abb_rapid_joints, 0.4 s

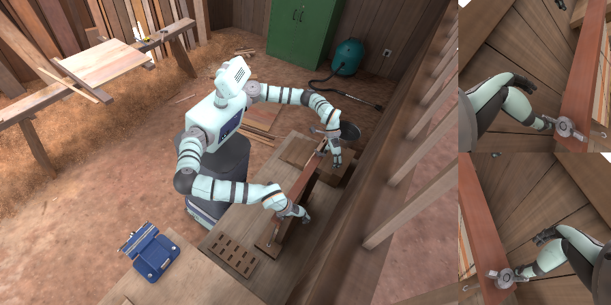R joints 117 78 -101 90 126 -53 17, 602 -258 387, 5 3 -100, 87 49 5, 61, tips 18 4 105, 18 77 105, 4 77 105. L joints 88 49 -46 89 101 -91 48, 602 91 387, 4 -2 -100, -82 57 -5, 65, tips 10 1 104, 18 -76 106, 3 -77 105. Torso joints 216. Base. Camera 649 -738 1286, -38 51 -77, 80 59 0
T_ROB_R: MoveAbsJ [116.8,78.4,-100.9,90.3,125.5,-53.4,17.0], vmax, fine, tool0;
T_ROB_R: g_MoveTo 60.7;
T_ROB_R: Set_thumb [17.7,3.7,104.7];
T_ROB_R: Set_index [18.0,77.0,105.1];
T_ROB_R: Set_middle [3.8,77.0,105.5];
T_ROB_L: MoveAbsJ [87.5,48.8,-46.2,88.6,100.6,-90.7,47.8], vmax, fine, tool0;
T_ROB_L: g_MoveTo 65.1;
T_ROB_L: Set_thumb [9.9,1.3,103.8];
T_ROB_L: Set_index [17.8,-76.3,105.5];
T_ROB_L: Set_middle [3.3,-76.6,105.0];
Set_torso [215.6];
Set_base [0.0,0.0,0.0];

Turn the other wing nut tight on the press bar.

T_ROB_R: MoveAbsJ [115.2,85.0,-98.2,97.0,128.7,-54.8,10.3], vmax, fine, tool0;
T_ROB_R: g_MoveTo 61.0;
T_ROB_R: Set_thumb [9.1,2.8,104.0];
T_ROB_R: Set_index [18.0,77.3,105.1];
T_ROB_R: Set_middle [3.3,77.4,105.2];
T_ROB_L: MoveAbsJ [87.0,47.7,-45.2,92.8,103.7,-90.2,43.2], vmax, fine, tool0;
T_ROB_L: g_MoveTo 59.7;
T_ROB_L: Set_thumb [12.1,-4.7,105.1];
T_ROB_L: Set_index [17.8,-76.5,105.5];
T_ROB_L: Set_middle [3.8,-76.7,105.8];
Set_base [0.0,-0.1,0.0];
